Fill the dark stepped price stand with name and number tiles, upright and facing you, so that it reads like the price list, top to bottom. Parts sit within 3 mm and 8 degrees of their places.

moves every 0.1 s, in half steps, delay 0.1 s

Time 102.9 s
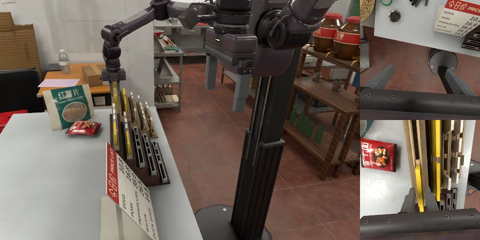C527 R422626564500600500597500523019e477527604 L522550381500600500466500594110e592473414

hold
hold
hold
hold
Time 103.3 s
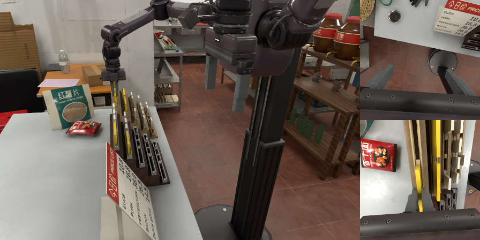C527 R422626564500600500597500523007e477527604 L522550381500600500466500594110e592473414

R503492500
R503482500
R503466500
R504450502e502476503
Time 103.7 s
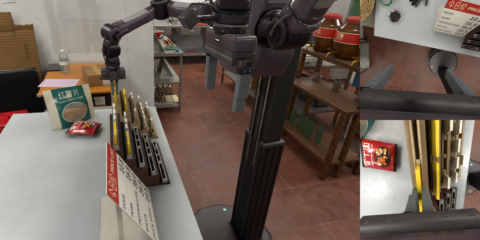C527 R422624564500600500597500523007e477526605 L522550381500600500466500594110e592473414

R512448486e500472497
R525456457
R536472429
R544490410
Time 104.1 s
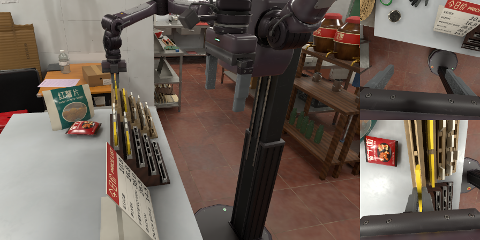C527 R426614557500600500597500523007e478521605 L522550381500600500466500594110e592473413

R550506402e477490452
R550512402e477488444
R549512403498498501500e476502437
R552512404e478512436
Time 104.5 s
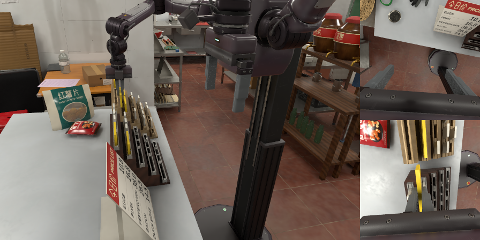C527 R436615536500600500597500524007e474520596 L522551381500600500466500594110e592473413

R549510403e480508429
R550512405
R549512403
R549512403
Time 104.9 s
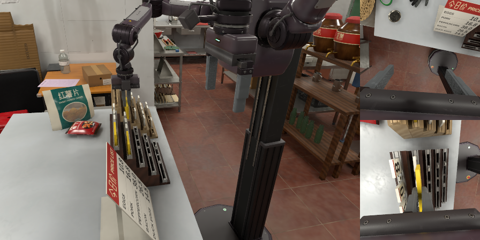C527 R447618514500600500597500524007e470522581 L522550381500600500466500594110e592473413

R550514405
R549516406e501512410
R545526411
R543546418
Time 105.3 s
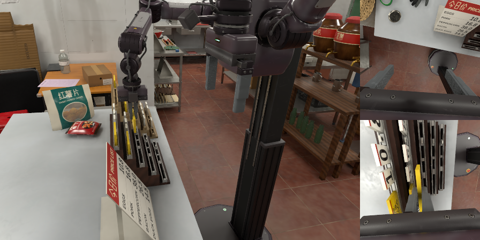C527 R457622491500600500597500524007e469525562 L522550381500600500466500594110e592472413

R535562437
R520566461
R511560481
R505546493
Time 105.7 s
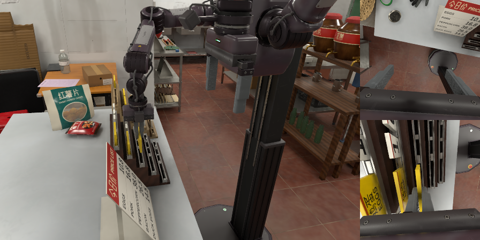C527 R464636479500600500597500524007e472534546 L522551380500600500466500594110e592472413

R503532500
R502520503
R502510503
hold
